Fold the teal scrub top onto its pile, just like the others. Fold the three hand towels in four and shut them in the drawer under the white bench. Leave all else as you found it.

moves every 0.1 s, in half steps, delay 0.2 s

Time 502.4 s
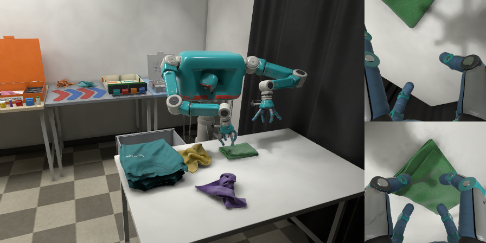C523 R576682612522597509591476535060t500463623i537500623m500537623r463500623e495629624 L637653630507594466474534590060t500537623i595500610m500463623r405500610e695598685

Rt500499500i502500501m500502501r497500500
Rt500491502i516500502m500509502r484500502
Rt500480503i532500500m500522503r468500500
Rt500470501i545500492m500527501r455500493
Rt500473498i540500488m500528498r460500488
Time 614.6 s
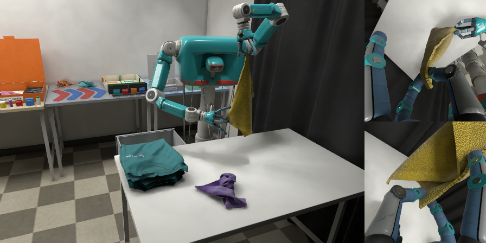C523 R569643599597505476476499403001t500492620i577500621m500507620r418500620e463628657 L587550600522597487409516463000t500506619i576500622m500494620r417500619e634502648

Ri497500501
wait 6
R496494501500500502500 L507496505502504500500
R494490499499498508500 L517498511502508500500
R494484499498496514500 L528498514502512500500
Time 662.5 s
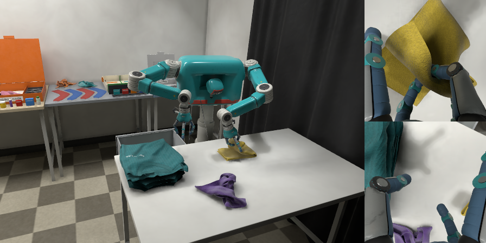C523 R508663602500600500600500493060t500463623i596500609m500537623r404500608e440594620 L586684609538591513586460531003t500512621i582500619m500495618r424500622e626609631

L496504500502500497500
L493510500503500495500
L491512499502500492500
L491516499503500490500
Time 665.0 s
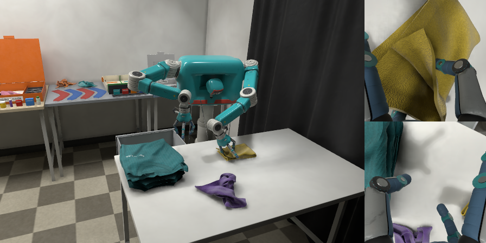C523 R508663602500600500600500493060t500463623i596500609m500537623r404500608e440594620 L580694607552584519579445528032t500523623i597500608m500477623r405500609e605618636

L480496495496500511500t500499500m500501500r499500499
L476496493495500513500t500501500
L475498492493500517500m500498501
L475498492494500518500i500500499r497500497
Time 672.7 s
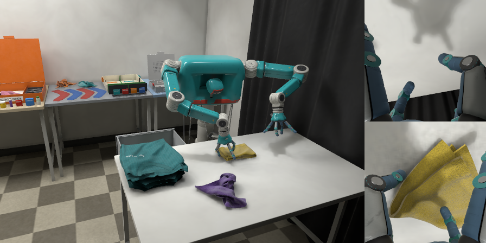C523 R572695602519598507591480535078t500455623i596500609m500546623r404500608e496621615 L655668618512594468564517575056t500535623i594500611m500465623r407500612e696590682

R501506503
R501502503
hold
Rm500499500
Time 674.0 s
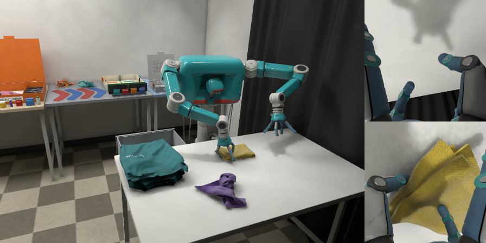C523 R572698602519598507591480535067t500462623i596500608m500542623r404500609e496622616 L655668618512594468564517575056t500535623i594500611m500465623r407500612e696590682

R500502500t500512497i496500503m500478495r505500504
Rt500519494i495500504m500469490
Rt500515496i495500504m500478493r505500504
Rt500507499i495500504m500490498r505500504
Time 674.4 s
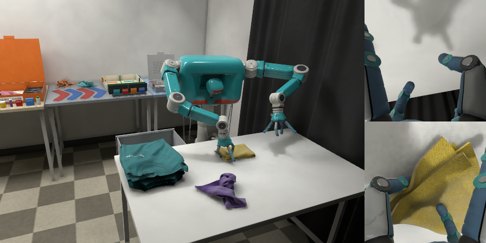C523 R572698602519598507591480535040t500472620i593500611m500526620r407500611e496623616 L655668618512594468564517575056t500535623i594500611m500465623r407500612e696590682

Rt500500502m500500502
Rt500494503i501500499m500508504r499500499
Rt500488503i506500495m500515505r494500495
Rt500488503i507500494m500517505r493500494
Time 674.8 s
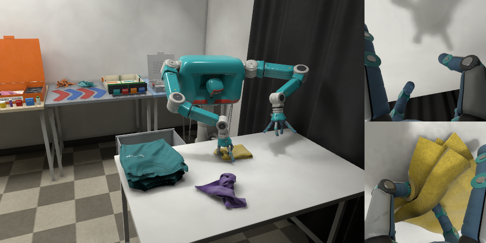C523 R572698602519598507591480535030t500476621i590500614m500520619r410500614e496623616 L655668618512594468564517575056t500535623i594500611m500465623r407500612e696590682

Rm500516504
Rm500513502
Rt500496500m500510501
Rt500496501
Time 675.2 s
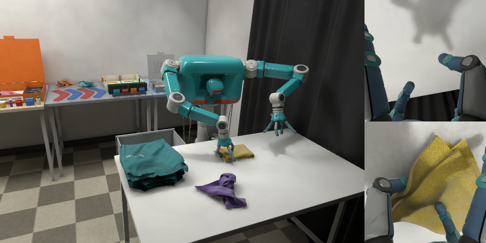C523 R572698602519598507591479535053t500468623i596500609m500534623r405500609e496623616 L655668618512594468564517575056t500535623i594500611m500465623r407500612e696590682

R499500502t500502500m500496500
Rt500511498i497500502m500481496r502500502
Rt500520493i496500504m500469489r504500503
Rt500523490i495500504m500465484r505500504
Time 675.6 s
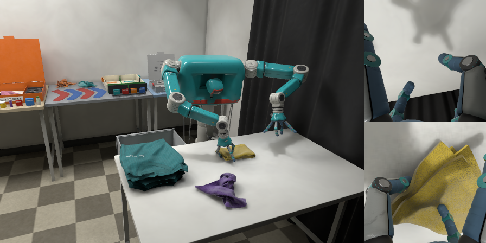C523 R572698602519598507591480535051t500470622i595500609m500535623r404500609e496623616 L655668618512594468564517575056t500535623i594500611m500465623r407500612e696590682

Rt500514494i495500504m500479491r505500504
Rt500504500i495500504m500495500r505500504
Rt500500503i496500503m500500503r505500503
R499500502t500498503i499500501m500503504r501500501
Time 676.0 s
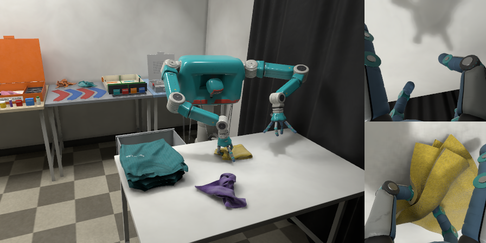C523 R572698602519598507591480535013t500486617i590500614m500512616r410500613e496623616 L655668618512594468564517575056t500535623i594500611m500465623r407500612e696590682

Rt500493503i504500497m500509505r495500497
Rt500491503i508500494m500513505r492500494
Rt500491502i507500494m500513505r493500495
Rm500512504
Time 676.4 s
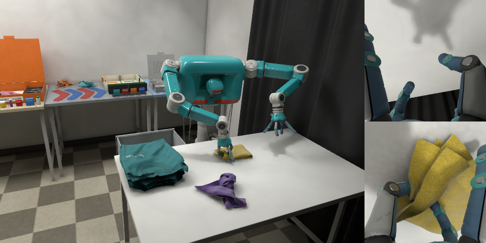C523 R572698602519598507591480535028t500478622i593500611m500519620r407500611e496623616 L655668618512594468564517575056t500535623i594500611m500465623r407500612e696590682

Rm500511503
Rm500509503
Rm500504501
Rt500507498i499500501m500489497r500500499
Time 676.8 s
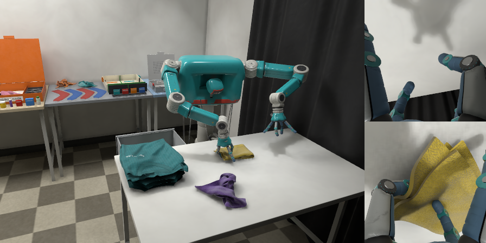C523 R572698602519598507591479535039t500474623i596500609m500527623r405500610e496623616 L655668618512594468564517575056t500535623i594500611m500465623r407500612e696590682

Rt500515494i496500503m500476490r502500502
Rt500522489i495500504m500467482r504500504
Rt500518490i495500504m500472483r505500504
R500500500t500514493i495500504m500481489r506500504
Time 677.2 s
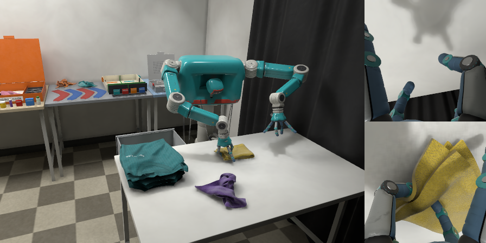C523 R572698602519598507591479535013t500485619i593500611m500512617r408500612e496623616 L655668618512594468564517575056t500535623i594500611m500465623r407500612e696590682

Ri495500504r505500504
Rt500514493i494500504m500481489r505500504
R499500502t500516491i494500504m500480487r505500503
Rt500517490i494500504m500479486r502500501
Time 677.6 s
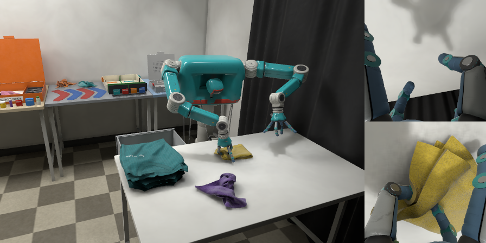C523 R572699602519598507591480535010t500486620i588500615m500510617r413500616e496623616 L655668618512594468564517575056t500535623i594500611m500465623r407500612e696590682

Rt500518490i494500503m500478486
Ri494500503m500478485
Rt500518489i494500503m500477485
Ri495500503m500477484
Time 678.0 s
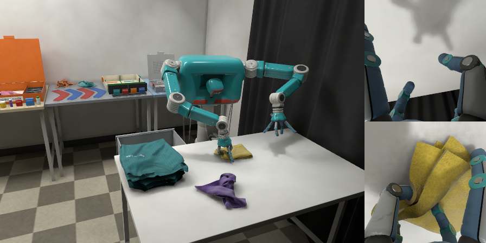C523 R572698602519598507591480535009t500487621i580500620m500510618r419500620e496623616 L655668618512594468564517575056t500535623i594500611m500465623r407500612e696590682

Ri496500502
Rt500518488m500476483
hold
hold
hold
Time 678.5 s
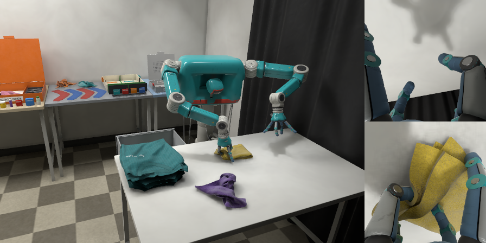C523 R572698602519598507591480535009t500488621i575500622m500509619r419500620e496623616 L655668618512594468564517575056t500535623i594500611m500465623r407500612e696590682

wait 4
R500498500
R502494501
R501488503
R501480503
R502474501501500498500
R503472502
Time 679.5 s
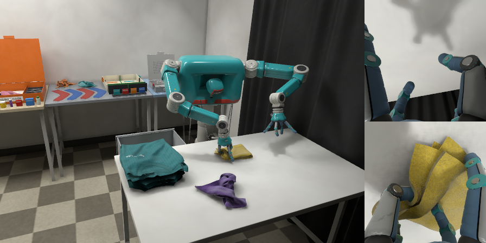C523 R572696602519598507591480535008t500487621i575500622m500509619r419500620e496622615 L655668618512594468564517575056t500535623i594500611m500465623r407500612e696590682

R503470502
R502470504501500498500t500519488
R502470504
R504472505501500498500
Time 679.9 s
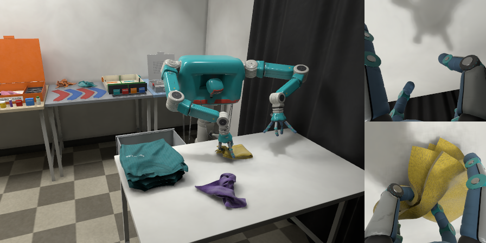C523 R573691603520598508591478535008t500487621i575500622m500509619r419500620e495619614 L655668618512594468564517575056t500535623i594500611m500465623r407500612e696590682

R507472504
R507472504499500497500m500476482
R507472504
R506474506501500498500e501484494
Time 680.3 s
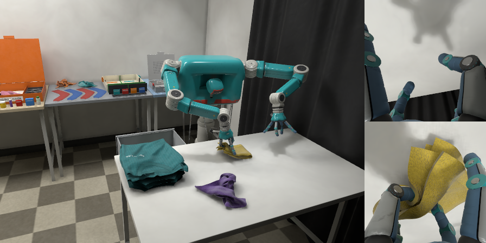C523 R574685603521597508591477535008t500488621i575500622m500509619r419500620e494617613 L655668618512594468564517575056t500535623i594500611m500465623r407500612e696590682

R508474507
R507478504501500498500
R505484503
R502488504
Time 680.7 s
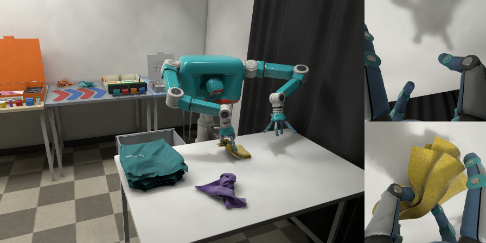C523 R576680604522597509591476535008t500488621i575500622m500509619r419500620e494614612 L655668618512594468564517575056t500535623i594500611m500465623r407500612e696590682

R502492504
hold
hold
hold
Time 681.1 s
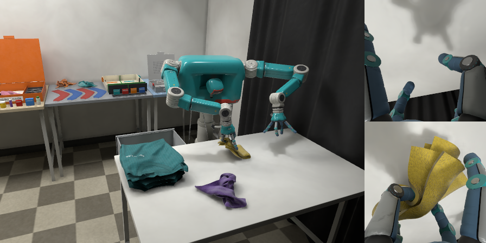C523 R576679604522597509591476535008t500488621i575500622m500509619r419500620e495614612 L655668618512594468564517575056t500535623i594500611m500465623r407500612e696590682

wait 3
R499494502 L499496502
R499486502e497502505 L499488502e500494500
R500474500e496498507 L500474500e501488505
R501462503e498488508 L500460500e502484508
R501450503e496480507 L499450502e503478511
R501450503e496474507 L499450502e502472508
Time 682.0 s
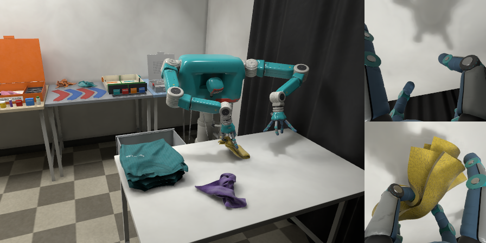C523 R576676604522597509591476535008t500488621i575500622m500509619r419500620e494612613 L655665618512594468564517575056t500535623i594500611m500465623r407500612e696588683

R499458502e499474506 L499458502e501472505
R499460502e499472506 L499460502e500472504
R499458502e499470506 L501460503e500472504
R501454503e499468506 L499454502e500470504
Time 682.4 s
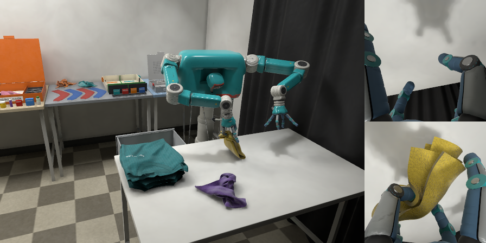C523 R576666604522597509591476535008t500488621i575500622m500509619r419500620e494606614 L655655618512594468564517575056t500535623i594500611m500465623r407500612e696581684

R501454503e500468504 L499456502e500468504
R500458500e500470504 L499458502e500470504
R500460500e499472506 L500458500e500472504
R499456502e499470506 L499456502e500472504
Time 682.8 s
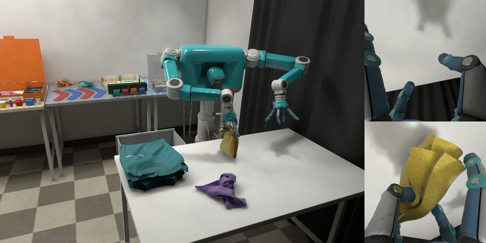C523 R576657604522597509591476535008t500488621i575500622m500509619r419500620e494599615 L655646618512594468564517575056t500535623i594500611m500465623r407500612e696575685

R499456502e499470506 L501456503e500472504
R501462503e500474507 L501464503e499478506
R501476503e501484510 L499478502e497490505
Re500498507 Le495502504
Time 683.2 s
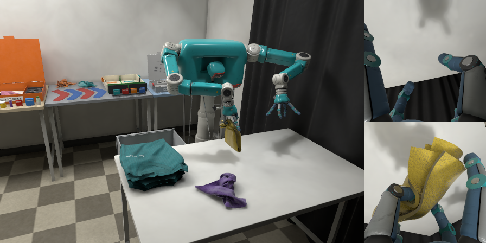C523 R576647604522597509591476535008t500488621i575500622m500509619r419500620e494593616 L655636618512594468564517575056t500535623i594500611m500465623r407500612e696569686

hold
hold
hold
hold
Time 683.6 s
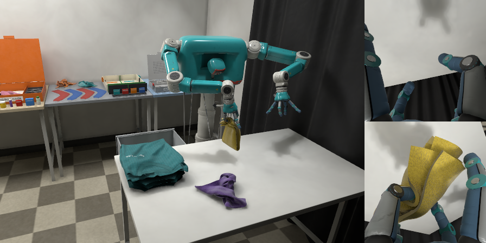C523 R576647605522597509591476535008t500488621i575500622m500509619r419500620e495593617 L655636618512594468564517575056t500535623i594500611m500465623r407500612e696569687

hold
hold
hold
hold
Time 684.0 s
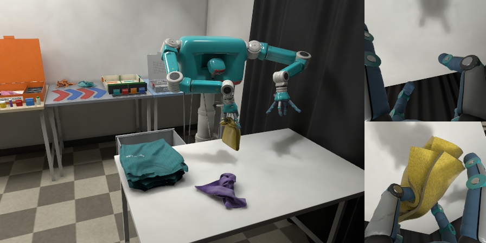C523 R576647604522597509591476535008t500488621i575500622m500509619r419500620e495593617 L655636618512594468564517575056t500535623i594500611m500465623r407500612e696569687

hold
hold
hold
hold
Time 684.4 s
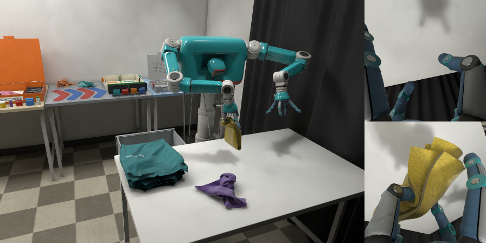C523 R576647604522597509591476535008t500488621i575500622m500509619r419500620e495593617 L655636618512594468564517575056t500535623i594500611m500465623r407500612e696569687

hold
hold
hold
hold
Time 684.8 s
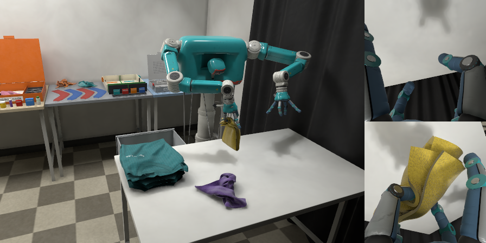C523 R576647604522597509591476535008t500488621i575500622m500509619r419500620e495593617 L655636618512594468564517575056t500535623i594500611m500465623r407500612e696569687

hold
hold
hold
hold
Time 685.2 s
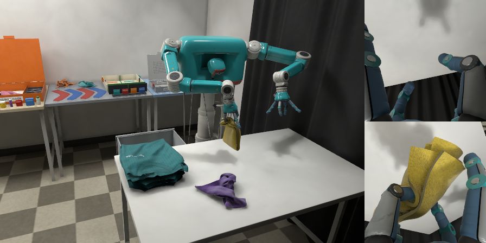C523 R576647604522597509591476535008t500488621i575500622m500509619r419500620e495593617 L655636618512594468564517575056t500535623i594500611m500465623r407500612e696569687

hold
hold
hold
hold
